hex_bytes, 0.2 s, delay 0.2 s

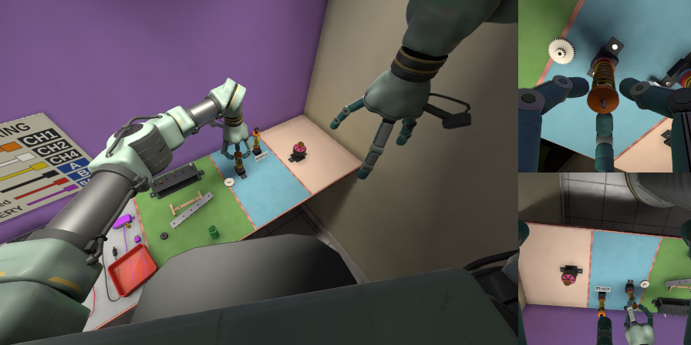R 227 292 292, 0 100 0, -99 0 -15, 142, tips 0 -82 147, 71 41 147, -71 41 147. L -81 547 499, 0 100 -1, -12 0 99, 34, tips 0 25 146, 22 -13 147, -22 -13 146. Base. Camera 667, 0 80 60, 100 0 0

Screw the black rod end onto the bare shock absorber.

8008008008008008000008008008008008008008008008008D17636D38057E988EC02800800800800800800800800800800800800
